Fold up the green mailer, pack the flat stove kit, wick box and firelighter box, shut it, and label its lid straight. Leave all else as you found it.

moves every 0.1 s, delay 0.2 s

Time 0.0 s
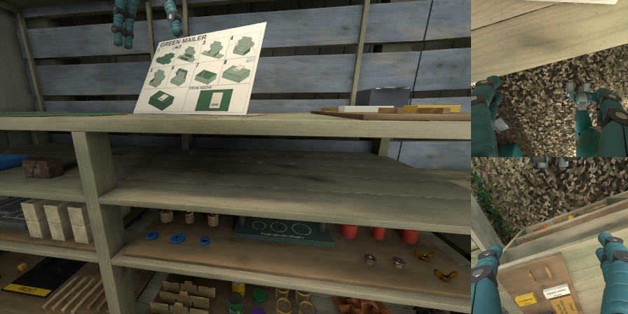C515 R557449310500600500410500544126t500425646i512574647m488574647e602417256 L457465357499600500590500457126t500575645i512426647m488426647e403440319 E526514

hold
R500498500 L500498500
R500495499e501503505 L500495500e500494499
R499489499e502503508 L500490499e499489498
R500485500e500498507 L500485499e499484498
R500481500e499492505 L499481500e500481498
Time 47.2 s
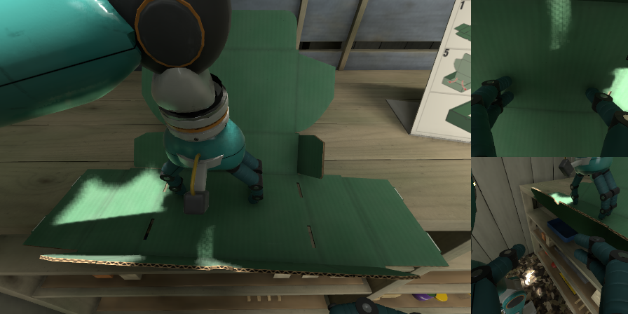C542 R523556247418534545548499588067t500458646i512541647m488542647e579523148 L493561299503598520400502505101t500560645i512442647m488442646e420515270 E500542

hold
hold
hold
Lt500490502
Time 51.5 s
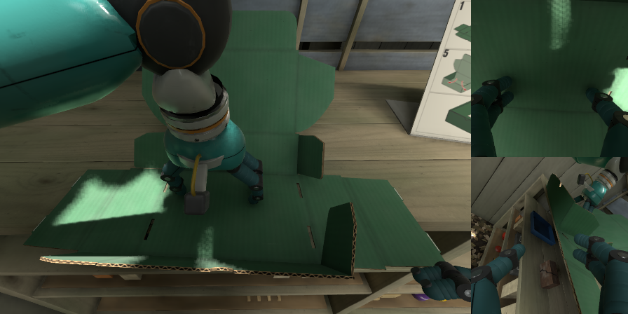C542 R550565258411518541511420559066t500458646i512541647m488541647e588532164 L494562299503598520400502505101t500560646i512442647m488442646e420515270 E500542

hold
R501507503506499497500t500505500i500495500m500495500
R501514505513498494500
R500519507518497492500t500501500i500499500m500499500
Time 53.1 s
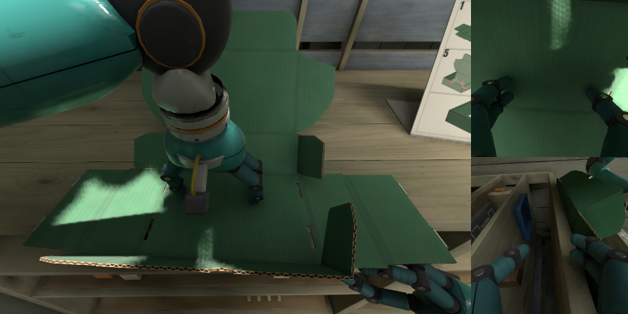C542 R547579276408498539502400500055t500463645i512536646m488536646e581544191 L494562299503598520400502505101t500560646i512442647m488442646e420515270 E500542

R482464503499495495500
R480466504499493494500
R480467505499491494500i500505501
R484464506499491495500i500507501
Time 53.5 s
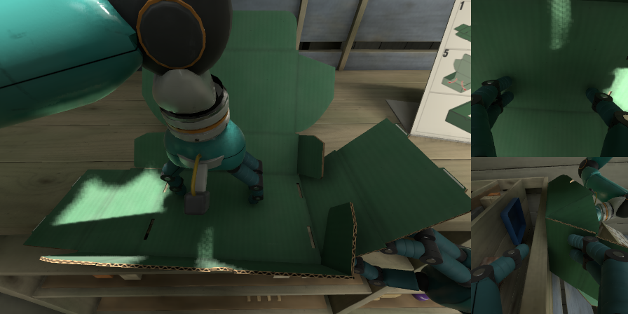C542 R541564277406503534497400500053t500463645i512532646m488536646e582543187 L494562299503598520400502506101t500560645i512442647m488442646e420515270 E500542

R490464507499492495500i500507501
R492472509499493491500
R491481511498493485500
R489488514497493480500
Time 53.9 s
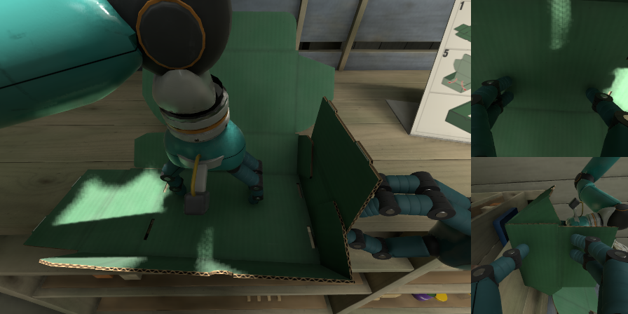C542 R535549279403512522488401501056t500463645i512536646m488536646e588542191 L494562299503598520400502506101t500560645i512442646m488442646e420515270 E500542

R489493517497493477500i500502501
R490498519496494476500
R491501519496495476500
R493503517497496479500i500499500
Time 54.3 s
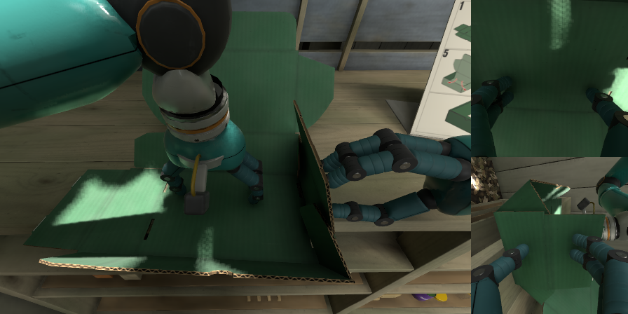C542 R531545285409541511459409502057t500463645i512539647m488536646e598539206 L494562299503598520400502506101t500560645i512442646m488442646e420515270 E500542

R495504514497497484500i500498500
R503501510498499496500i500497500
R513497506500500508500i500496500
R524496503501500515500
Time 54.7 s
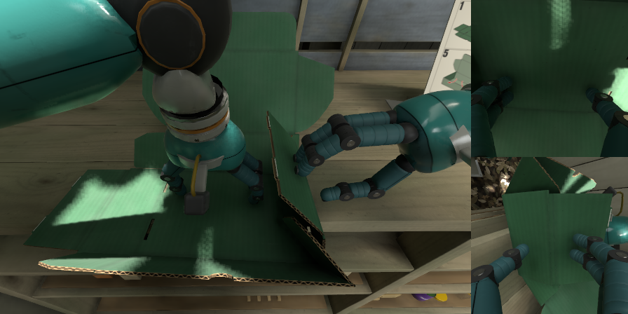C542 R529546291423564503436423503057t500463645i512539647m488536646e603534225 L494562299503598520400502506101t500560645i512442646m488442646e420515270 E500542

R531496501501500517500i500497500e502504480 L499510499
R538499500501501514500 L499504499
R543503499500500510500 L499496499i500506501
R546504499500500505500 L500489499
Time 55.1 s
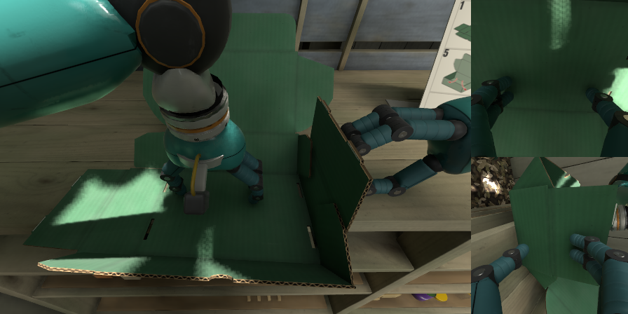C542 R539544292411546504454411502055t500463645i512535647m488536646e604534220 L493561299503598520400502506101t500559645i512442647m488442646e420515270 E500542

R545506498i500501499 L500485500t500500501i500499500
R539507497 L499491499t500506499i500496499
R530507498500500499500i500501500 Lt500507499
R517505499 L500501500i500497499
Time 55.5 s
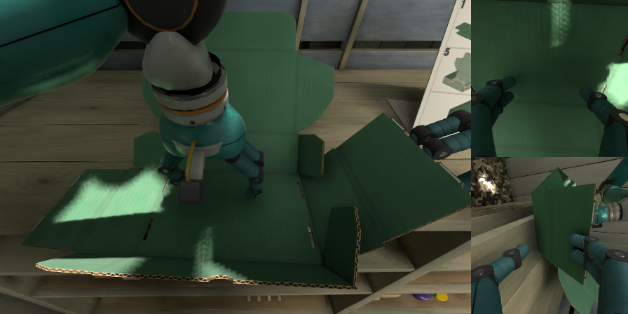C542 R558545291409540504460408502055t500463645i512535646m488536646e610532215 L493557299504598520400502506092t500553647i512446647m488442646e420513271 E500542

hold
R500501500 Li500499500
hold
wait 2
L500502499
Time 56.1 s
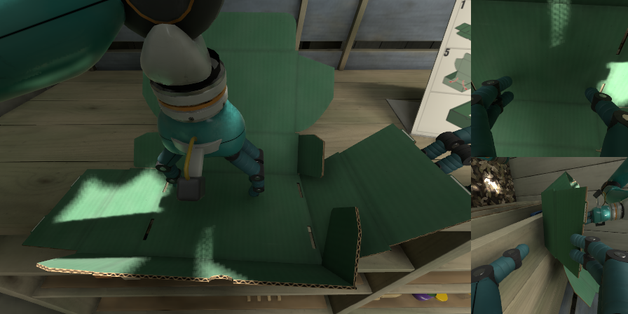C542 R565546291409541504459409502055t500463645i512536647m488536646e612530214 L493556299504598520400502506100t500559646i512442646m488442646e420513271 E500542

R500502499
L500502499
hold
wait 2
R503484499500501492500t500495500i500505500m500505500 L492489494499498499500t500492500i500509500m500509500e491495501
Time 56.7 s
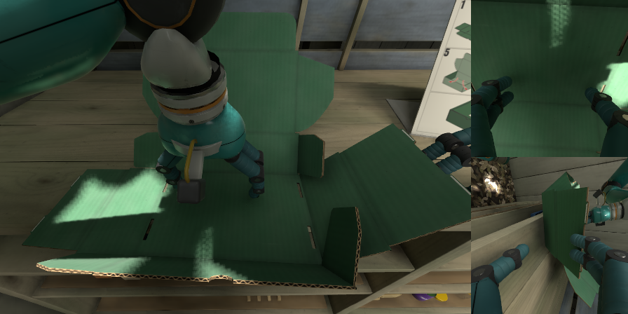C542 R565547290409541504459409502055t500463645i512536647m488536646e612530214 L493557298504598520400503506100t500559646i512442646m488442646e420513271 E500542

R507467499501502485500 L485478488498495497500t500488500i500512500m500512500e480486503
R508457499501503480500 L481479489496489494500i500512500m500512500e475489497
R503457499501504478500 L481489492492483491500i500505500m500505500e475500488
R491464500502503478500 L481497494490480488500t500497500i500505500m500505500
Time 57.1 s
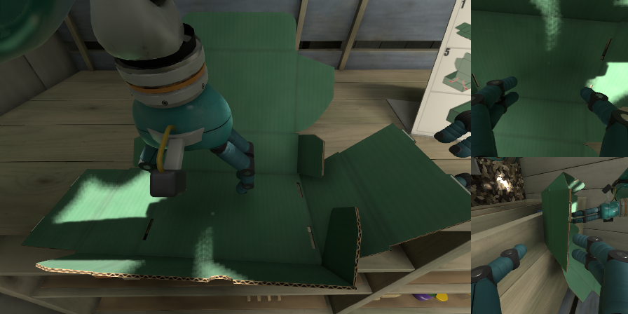C542 R567538290416554507446416502063t500459645i512540647m488539646e617526214 L489551295506598519400506501082t500550646i512451646m488451646e416510272 E500542

R478476500502503480500 L481499495489478487500t500496500i500505500m500505500
R463487501502502480500e501486538 L481499495489477487500t500502500i500503500m500503500
R451494502502502480500e491489552 L482499496489476487500t500493499i500510499m500510499
R445497503502502480500e480489564 L482500496489476486500t500497499i500502500m500502500
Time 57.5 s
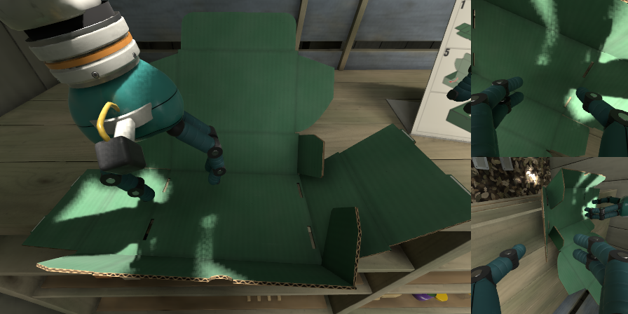C542 R562525291438577513422437503065t500458645i512540647m488540646e625515221 L481549293519598508407521468071t500545646i512457646m488457646e405512265 E500542

R444498503502502480500e469486571 L482499496489476486500
R445501503502502480500e463477574 L483499496489477487500
R446507503502502481500e459468571 L483500496489477487500
R450517504502501483500e456467561 L483500496489477487500i500499500m500499500
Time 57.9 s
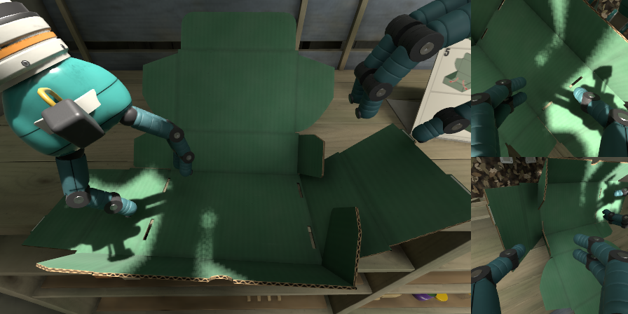C542 R539524292464592517407463504065t500458645i512541647m488540646e618509248 L474548291537593503430529435065t500542645i512460646m488460646e395517252 E500542

R454525505502501485500e453471549 L483499496489476487500
R460533506501501487500e455478536 L484500495489476486500
R466538507501500489500e458494522 L483500495489477486500
R478544507501500493500e471511507 L482500495489477487500
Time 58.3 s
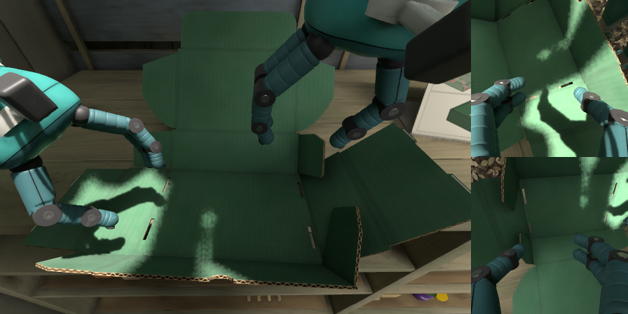C542 R518532295489597520401488505065t500458645i512541647m488540646e599496274 L468547289553585504464527411066t500542645i512459646m488460646e388520238 E500542

R488549507500500497500 L482500494489477487500
R496548506500500499500 L483499494489477487500
R499543504 L483499496490477486500
R500533502 L481504503492479485500
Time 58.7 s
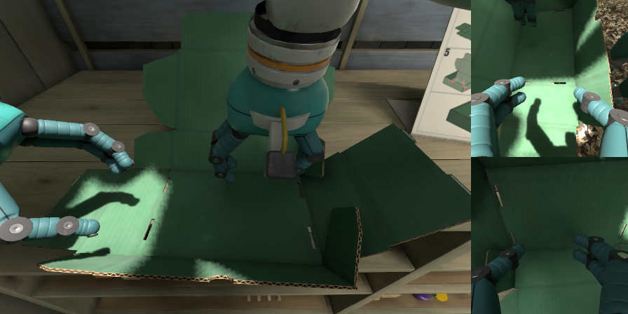C542 R510551298499598521400497506065t500458645i512541647m488540646e585498279 L460547287567574512501515401066t500542645i512459646m488459646e384523220 E500542

R500522500 L479510513495483485500
R501511500 L478516528499488484500
L479522541503491483500e522519505
R502511500i500502501 L487519550505494485500e525520523
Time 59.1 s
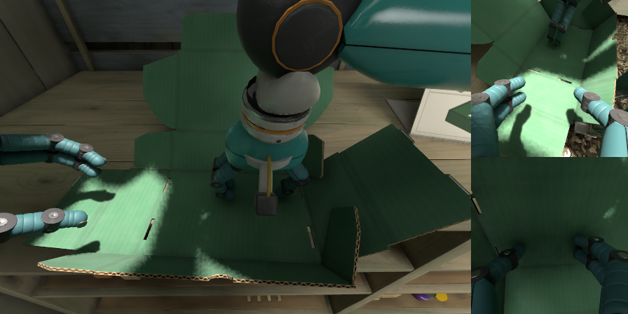C542 R510561299498598522400497505065t500457645i512540646m488540646e585504277 L452549290576560525530501405066t500542645i512459646m488459646e386527206 E500542

L497514553505496488500
Rt500501501 L504508549504498492500
L507504540502499496500
Ri500503502 L505501523501499498500
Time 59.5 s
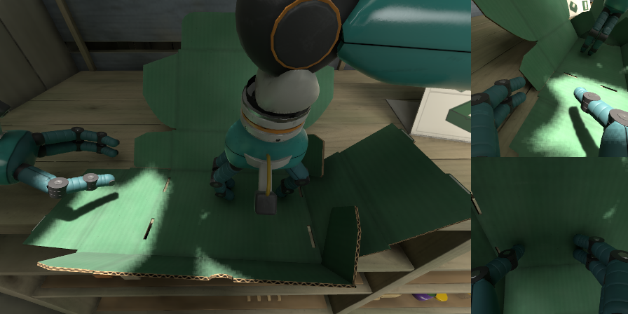C542 R510561299498598521400497505065t500457645i512540646m488540646e585504277 L448556311585541534538499407066t500542645i512459646m488459646e395533215 E500542

L502500509
Rt500501502
Ri500504502
hold
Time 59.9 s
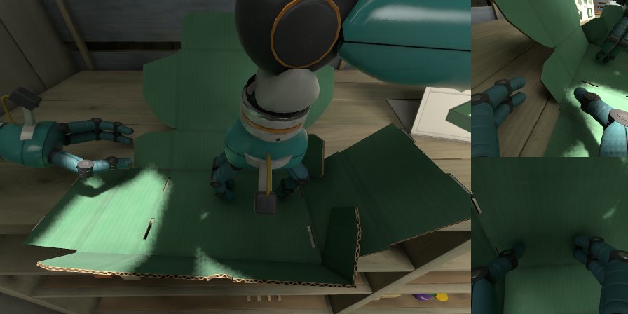C542 R510561299498598521400497505065t500457645i512540646m488540646e585504277 L450557319586538535538499408066t500542645i512459646m488459646e400534224 E500542

Rt500501501i500504502
Ri500505502
L499499503
hold
L500499502
Ri500506501
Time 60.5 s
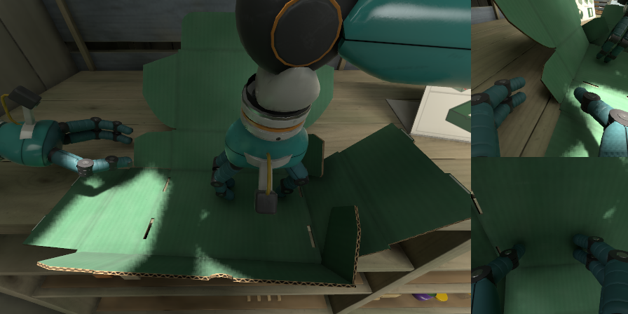C542 R510561299498598521400497505065t500458646i512540647m488540646e585504277 L449557319585538535538500408066t500542645i512459646m488459646e399534224 E500542

hold
L504500501
Ri500506501 L515502501500500499500
Rt500501500i500507501 L525504499501500498500
L528504496501500498500
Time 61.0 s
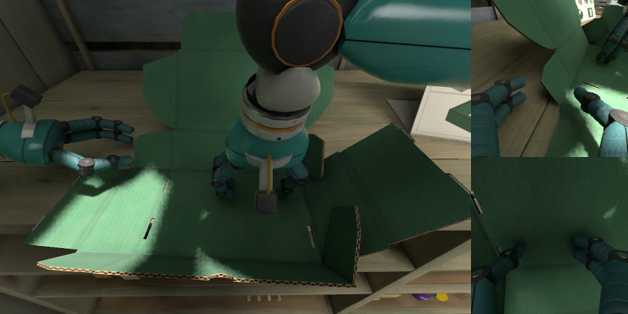C542 R510561299499598521400497505065t500458646i512540647m488540646e585504277 L451556319586538536538500408066t500542645i512459646m488459646e400534224 E500542

L524504490
L514502479500500499500
L506500470
L504497465
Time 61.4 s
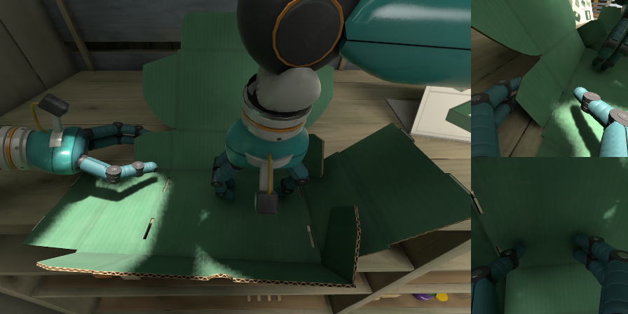C542 R510561299498598521400497505065t500458645i512540646m488540646e585504277 L461558316586535536538500408066t500542645i512459646m488459646e404537222 E500542

Ri500507501 L509495466500501500500
L518494471500502500500i500503500
L526493480500505499500i500504500
Rt500500501i500508502 L532493493500508499500i500505500
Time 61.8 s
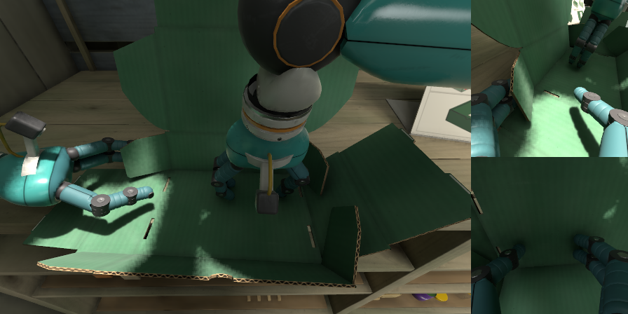C542 R510561299498598521400497505065t500458645i512540646m488540646e585504277 L464556301586535536538500408068t500542645i512456646m488459646e403539208 E500542

L533497503500510500500
L527504509500511500500i500505500
L517508510500511500500
L506508507500508500500i500500501
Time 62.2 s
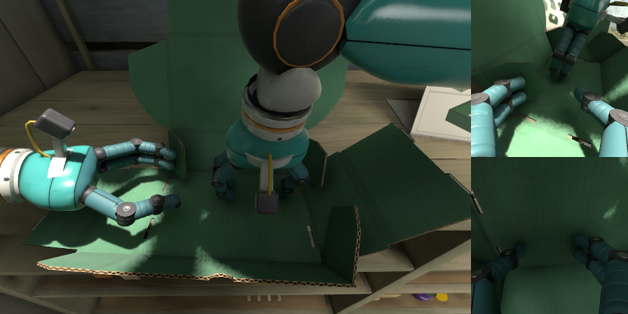C542 R510561299498598521400497505065t500458646i512540647m488540646e585504277 L478554298590535526527500404066t500542645i512460646m488459646e406540210 E500542

L496504502500504500500i500498500
Ri500509501 L486497495500500500500
L476495492500497500500
L466499494499495500500m500499501
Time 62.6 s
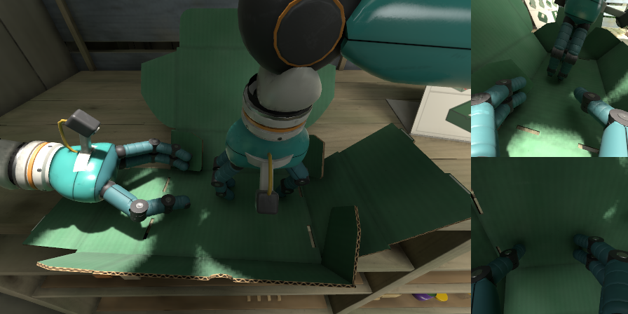C542 R510561299498598521400497505065t500458646i512540647m488540646e585504277 L479556299592534517518500402066t500542645i512460647m488460646e407539218 E500542

L458503497499495500500
L450505498500495500500
Rt500499500 L446505495
L446502489500503500500m500500499
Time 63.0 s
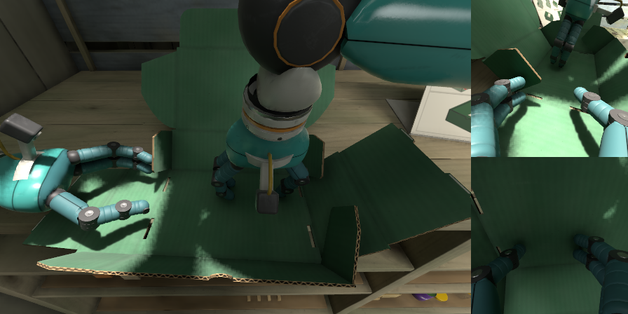C542 R510561299498598521400497505065t500458646i512540647m488540646e585504277 L464556297591535523525500403066t500542645i512459646m488459647e401537211 E500542

L452500482500507500500
Ri500510501 L465500472500507500500
Rt500499501 L480501461
L493500452
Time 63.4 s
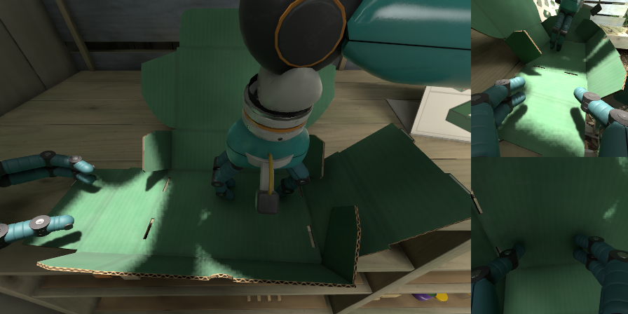C542 R510561299498598521400497505065t500458645i512540647m488540646e585504277 L442556290592535519521500402066t500542645i512459646m488459646e392532206 E500542

L500500456
L502500475499499500500
hold
hold
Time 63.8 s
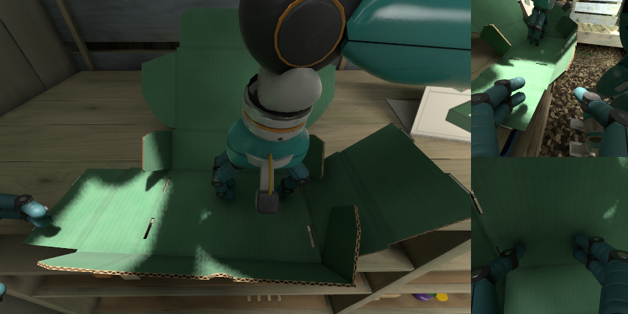C542 R510561299498598522400497505065t500458645i512541647m488540646e585504277 L439556272592535518519500402066t500542645i512459646m488459646e390528189 E500542

hold
Ri500511500
Rt500498501 L500501501
L500502501
hold
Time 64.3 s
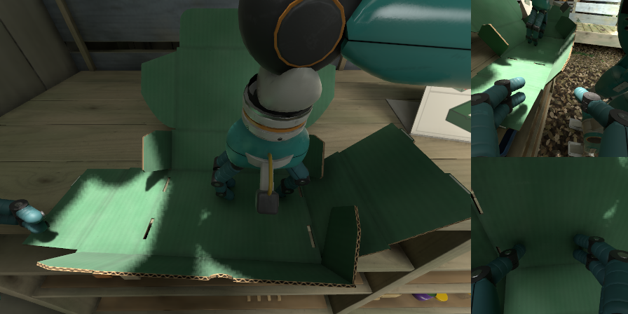C542 R510561299498598521400497505065t500458645i512541646m488540646e585504277 L439556271592535518520499402066t500542645i512459646m488459646e390528187 E500542

Ri500509501
hold
hold
L506501478500497500500
Rt500497501i500508502 L514502457500494500500
